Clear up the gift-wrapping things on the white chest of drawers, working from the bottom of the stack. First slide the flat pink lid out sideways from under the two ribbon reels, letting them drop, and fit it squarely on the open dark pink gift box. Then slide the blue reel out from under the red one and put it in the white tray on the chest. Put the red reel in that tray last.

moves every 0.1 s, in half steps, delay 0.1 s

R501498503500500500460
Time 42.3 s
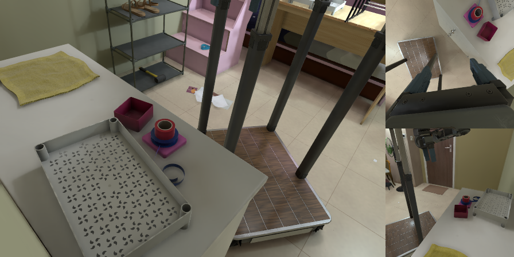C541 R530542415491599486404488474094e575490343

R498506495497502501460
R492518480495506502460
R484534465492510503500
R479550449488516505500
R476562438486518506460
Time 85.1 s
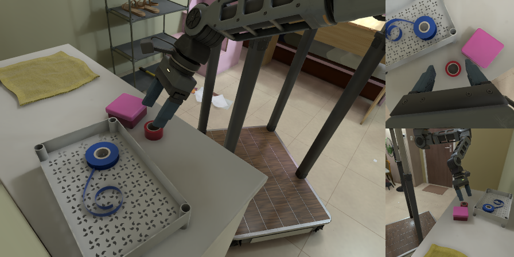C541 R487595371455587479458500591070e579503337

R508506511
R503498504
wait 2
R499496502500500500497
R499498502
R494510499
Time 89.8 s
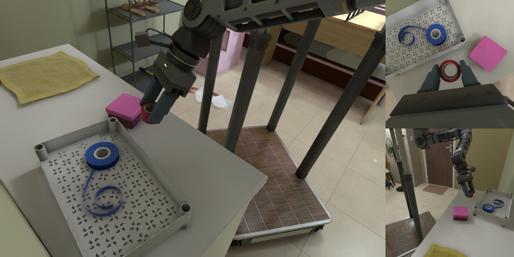C541 R485586358456587477455500589048e584497334

R508498396500492500500e537504476
R507498398500492500500e533506479
R507498398500492500500e530508482
R507502398499492502500e527514482
R508510405499494502500e522522484
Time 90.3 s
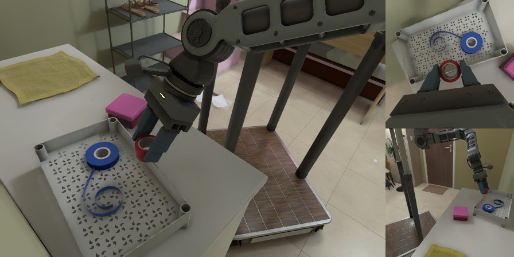C541 R487587329457587474448500585048e593499328

R508522419500494500500e513528489
R506542449e501534494
R502556483
R500548500
R501532503
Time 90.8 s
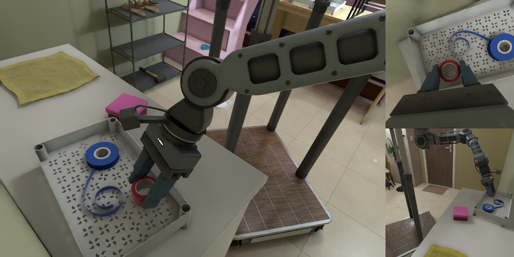C541 R488599317458587474446500584048e594508327

R501512503
hold
R501496503
R501496503
R501496503500500500513
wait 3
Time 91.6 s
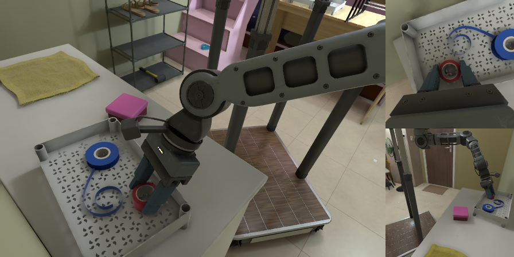C541 R488601317458587473446500584048e594510327

hold
hold
R501492503
R504476505
R510454507500500500506
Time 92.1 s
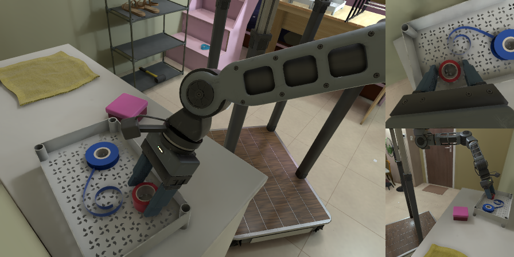C541 R488599317458587473446500584061e594509327

R520428513e525446495
R532412521500500500518e533426497
R545410530
R553418536500500500518
R546438533
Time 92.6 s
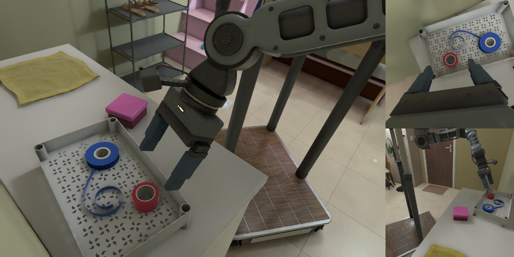C541 R498578323458587473446500584094e604492325

R533458524e531476496
R516480513e516498495
hold
hold
hold
hold
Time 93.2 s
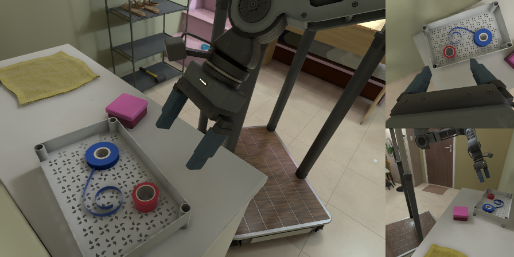C541 R502573326458587473446500584094e609489325

hold
R502496501
hold
R501496503
hold
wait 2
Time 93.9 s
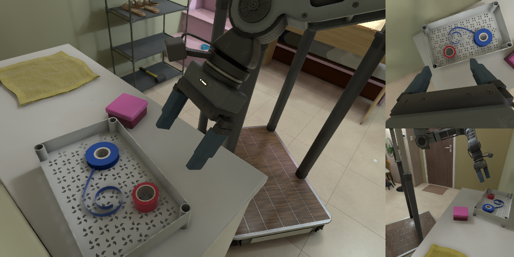C541 R502573326458587473446499584094e609489325

hold
hold
hold
hold
hold
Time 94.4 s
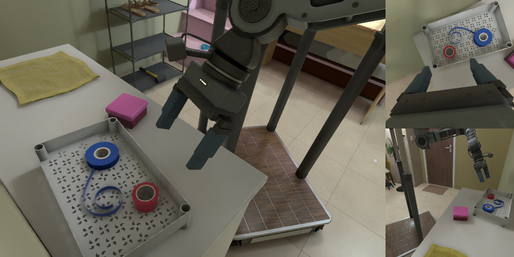C541 R502573326458587473446500584094e609489325

done
